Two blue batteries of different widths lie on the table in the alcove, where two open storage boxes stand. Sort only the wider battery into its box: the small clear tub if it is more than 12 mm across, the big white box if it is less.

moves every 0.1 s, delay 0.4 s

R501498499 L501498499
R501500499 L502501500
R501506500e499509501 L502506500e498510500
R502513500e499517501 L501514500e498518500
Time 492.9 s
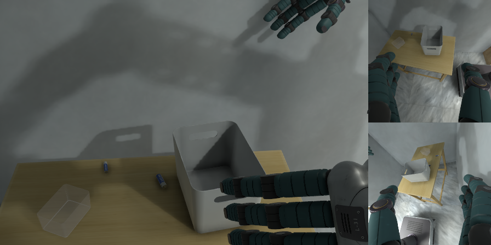C536 R583619533432556454468534588202t500381732i537616735m500616735r463616735e677467542 L547613356472563572595507530202t500620732i537383734m500383734r463383734e657492317

R502520499e498523502 L501521500e497524499
R501524499e496525505 L501524500e496526498
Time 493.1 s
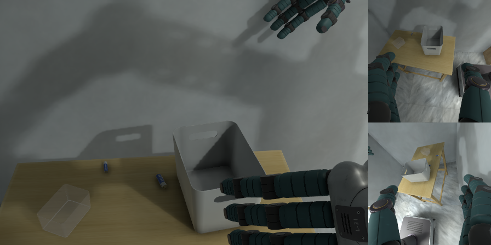C536 R583619533432557454468534588202t500381732i537616735m500616735r463616735e677467541 L546613356472563572595507530202t500620732i537383734m500383734r463383734e657492317

R501523500e497524504 L502523499e497525499
R501520500e498523502 L501521499e498524499
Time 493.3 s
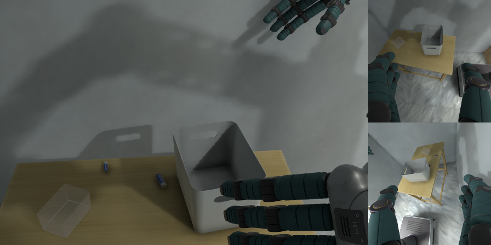C536 R583621533432557454468534589202t500381732i537616735m500616735r463616735e677469542 L547616356472564572595507530202t500620732i537383734m500383734r463383734e657493317

R502518500e499521500 L501518499e498523500
R502518499e499521500 L502518499e498522500
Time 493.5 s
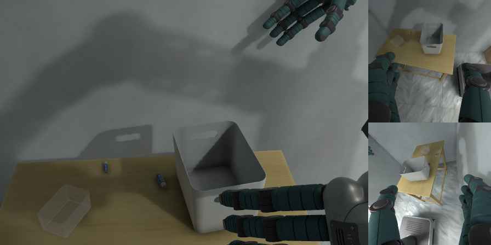C536 R583626533432557454468534588202t500381732i537616735m500616735r463616735e677473542 L547621356472563572595507530202t500620732i537383734m500383734r463383734e657497317

R501517499e500520500 L501517499e499522500
R501518499e499521500 L501518499e498522500
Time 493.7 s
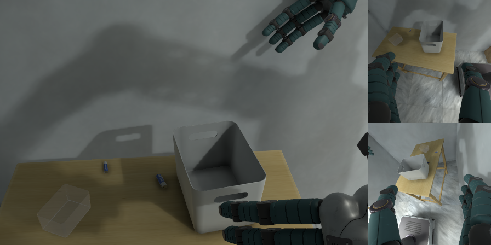C536 R582632533432556454468534588202t500381732i537616735m500616735r463616735e676479543 L547626356472563572595507530202t500620732i537383734m500383734r463383734e656503317

R501519500e499521500 L501519499e498523500
R501519499e499522500 L501519500e498523500
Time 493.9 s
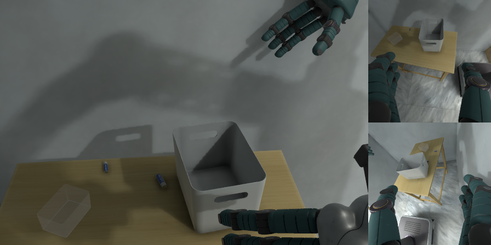C536 R583636533432556454468534588202t500381732i537616735m500616735r463616735e676483543 L547631356472563572595507530202t500620732i537383734m500383734r463383734e656507317

R501516500e501520498 L501516500e499521501
R501509500e502515496 L502510500e500517502
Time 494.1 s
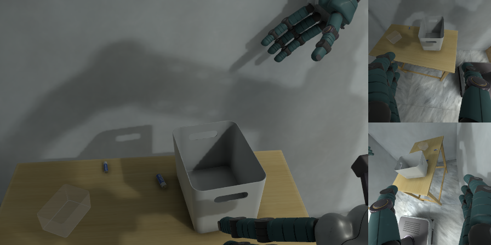C536 R583640533432556454468534588202t500381732i537616735m500616735r463616735e676487543 L546635356472563572595507530202t500620732i537383734m500383734r463383734e657511317

hold
R502498499
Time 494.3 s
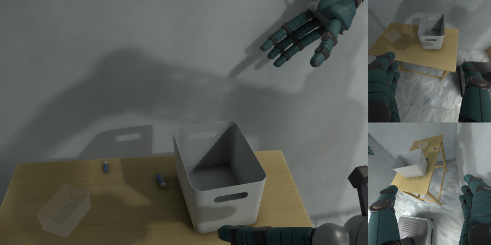C536 R583645533432556454468534588202t500381732i537616735m500616735r463616735e676492543 L547640356472563572595507530202t500620732i537383734m500383734r463383734e657516317

L501498499
hold
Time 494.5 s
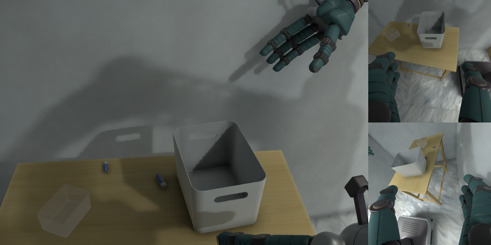C536 R583648533432556454469534588202t500381732i537616735m500616735r463616735e676496542 L546643356472563572595507530202t500620732i537383734m500383734r463383734e657520317

hold
Ri500502499r500502499
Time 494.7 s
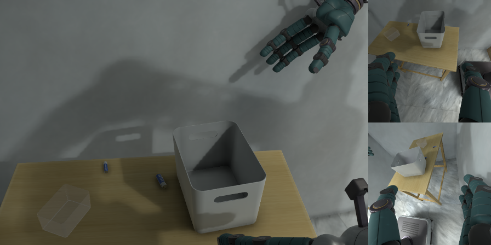C536 R583648533432556454468534588202t500381732i537616735m500616735r463616735e677498541 L547643356472563572595507530202t500620732i537383734m500383734r463383734e657522318

Ri500511496r500511496
Ri500527487r500527487
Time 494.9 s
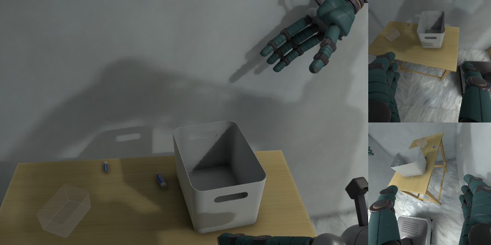C536 R583648533432556454468534589202t500381732i537616735m500616735r463616735e677497541 L547643356472563572595507530202t500620732i537383734m500383734r463383734e657522318

Ri500539478r500539478
Ri500527484r500527484
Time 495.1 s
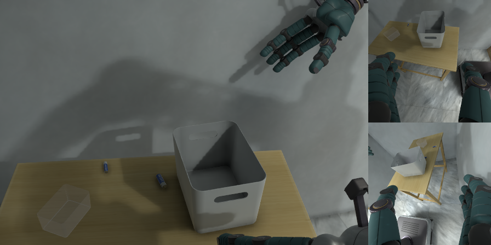C536 R583649533432556454468534588202t500381732i537616735m500616735r463616735e677497541 L547643356472563572595507530202t500620732i537383734m500383734r463383734e657522318

Ri500520485r500520485
Ri500511491r500511491
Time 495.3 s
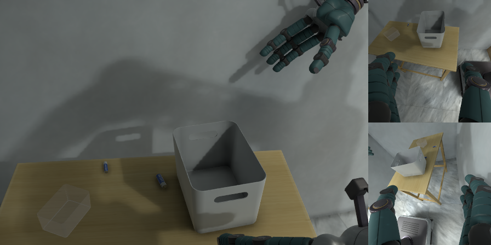C536 R583649533432556454468534588202t500381732i537623732m500616735r463623732e677497541 L547643356472563572595507530202t500620732i537383734m500383734r463383734e657522318

hold
hold
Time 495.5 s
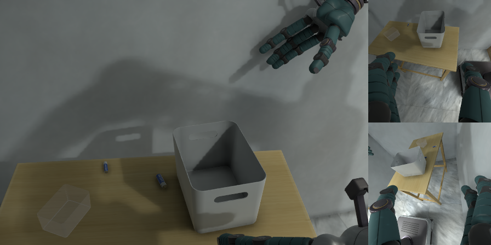C536 R583649533432557454469534589202t500381732i537649718m500616735r463649718e677497541 L547643356472563572595507530202t500620732i537383734m500383734r463383734e657522318

R494498492501500500500t500504500m500496500
R485497484502499499500t500509500m500491500
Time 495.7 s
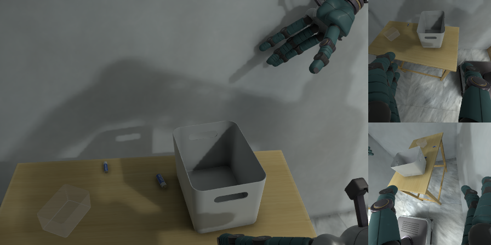C536 R583649533432557454468534589202t500381732i537659711m500616735r463659711e677497541 L547643356472563572595507530202t500620732i537383734m500383734r463383734e657522318

R475495475503499497500t500511500m500488500
R467494472504499495500t500510500m500489500
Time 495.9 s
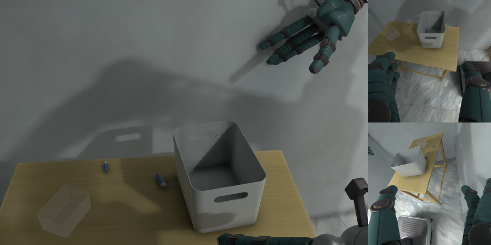C536 R583649533432557454468534589202t500380732i537664707m500616735r463664707e677497541 L547643356472563572595507530202t500620732i537383734m500383734r463383734e657522318

R460493472505499495500t500508499m500489499
R455492474506498494500t500507499m500489499
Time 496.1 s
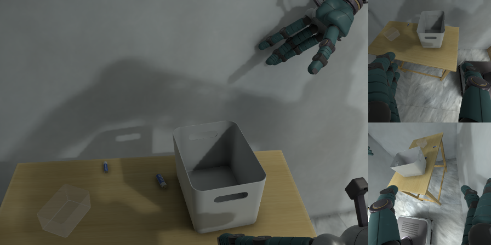C536 R581649531432557454468534589202t500383732i537664706m500614735r463664706e677497541 L547643356472563572595507530202t500620732i537383734m500383734r463383734e657522317

R452492478506498493500t500506500m500489500
R451492481507498493500t500507500m500488500
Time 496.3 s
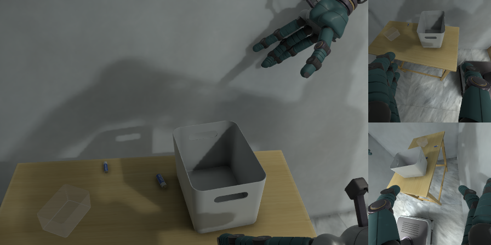C536 R575648525434560454468533589186t500391732i537664707m500605735r463664707e676496539 L547643356472563572595507530202t500620732i537383734m500383734r463383734e657522318

R452493483507498494500t500508500m500487500
R455493485507498494500t500509500m500488500 L501498500
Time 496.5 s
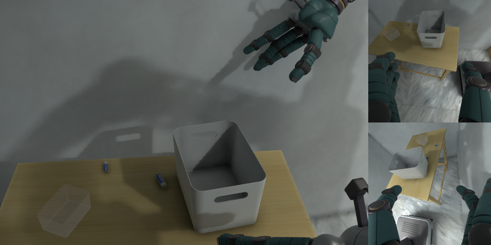C536 R566648519437564456469531590174t500395732i537664707m500598735r463664707e674495537 L547644356472563572595507530202t500620732i537383734m500383734r463383734e657522318

R457493488507499495500t500509500m500488500
R458494489508499495500t500509499m500488500e472509495
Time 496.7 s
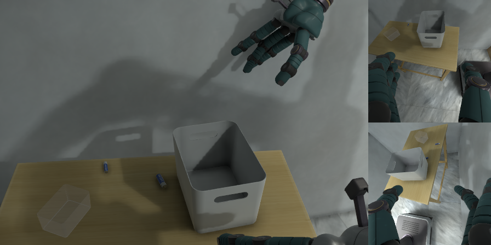C536 R556647515442570457469530590164t500399732i537664707m500591734r463664707e671495535 L547644356472563572595507530202t500620732i537383734m500383734r463383734e657522318

R459495489508499494500t500509500m500488500e469511495
R457496489508499494500t500509500m500488500e463514492
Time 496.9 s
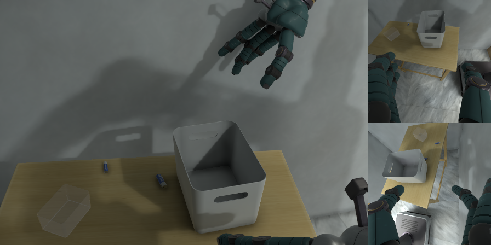C536 R546646511447574459468527591150t500404732i537664707m500583734r463664707e666496534 L547644356472563572595507530202t500620732i537383734m500383734r463383734e657521318

R454497487508498493500t500510500m500488500e458518489
R451499487508498492500t500511500m500488500e452522484 L501499499
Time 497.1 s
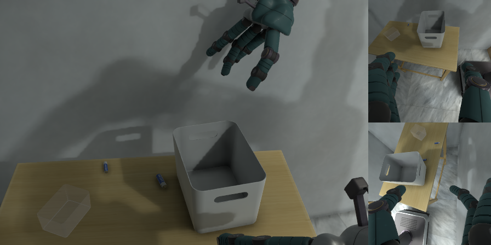C536 R536646509451579462468524592139t500409732i537664707m500576734r463664707e660498532 L547643356472563572595507530202t500620732i537383734m500383734r463383734e657521318

R449500486509498492500t500511500m500488500e446525476
R448502483509498493500t500511500m500488500
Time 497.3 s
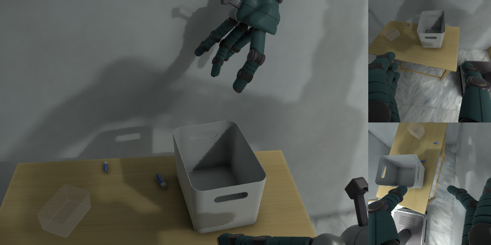C536 R528645506456583466468521592126t500414732i537664707m500568734r463664707e654500531 L547643356472563572595507531202t500620732i537383734m500383734r463383734e657521318

R449504481509498493500t500510500m500489500
R453508479509498493500t500511500m500495500
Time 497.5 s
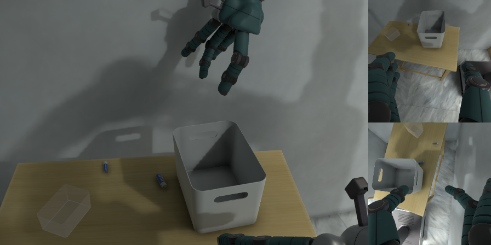C536 R517645503462588470467518593113t500419732i537664707m500561734r463664707e646503529 L547644356472563572595507531202t500620732i537383734m500383734r463383734e657521318

R457511478509498494500t500512500m500497500
R462515475508498494500t500512500 L501498500
